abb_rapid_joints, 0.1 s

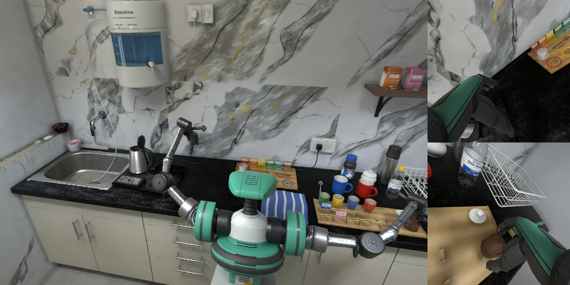R joints 123 98 -73 57 68 -75 6, 377 -824 52, 2 -2 -100, 63 -78 3, 72, tips 15 3 125, 24 90 125, 7 90 125, -10 40 66, -22 39 59. L joints 144 61 -61 85 86 -115 22, 491 365 308, 0 0 -100, -100 0 0, 96, tips 15 12 123, 21 -106 124, 4 -106 125, -13 -107 122, -28 -104 102. Torso joints 88. Base. Camera -796 -23 1010, 88 18 -45, 20 -98 -1
T_ROB_R: MoveAbsJ [123.1,97.9,-73.4,57.4,67.8,-74.6,6.2], vmax, fine, tool0;
T_ROB_R: g_MoveTo 72.0;
T_ROB_R: Set_thumb [14.8,2.9,124.9];
T_ROB_R: Set_index [23.5,89.8,125.5];
T_ROB_R: Set_middle [6.6,90.0,125.5];
T_ROB_R: Set_ring [-9.7,40.4,65.6];
T_ROB_R: Set_little [-21.6,39.4,59.4];
T_ROB_L: MoveAbsJ [144.0,61.3,-61.3,84.9,85.5,-115.1,22.1], vmax, fine, tool0;
T_ROB_L: g_MoveTo 96.0;
T_ROB_L: Set_thumb [15.1,12.0,123.1];
T_ROB_L: Set_index [21.1,-105.7,124.2];
T_ROB_L: Set_middle [4.0,-106.2,125.3];
T_ROB_L: Set_ring [-12.5,-106.9,121.5];
T_ROB_L: Set_little [-28.1,-104.4,102.2];
Set_torso [87.6];
Set_base [0.0,0.0,0.0];

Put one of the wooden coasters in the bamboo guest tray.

T_ROB_R: MoveAbsJ [122.8,98.3,-74.0,57.8,68.5,-73.9,6.5], vmax, fine, tool0;
T_ROB_R: g_MoveTo 71.6;
T_ROB_R: Set_thumb [14.6,3.0,124.9];
T_ROB_R: Set_index [23.6,89.1,125.5];
T_ROB_R: Set_middle [6.5,89.4,125.5];
T_ROB_R: Set_little [-21.5,39.4,59.5];
Set_base [0.0,0.1,0.0];
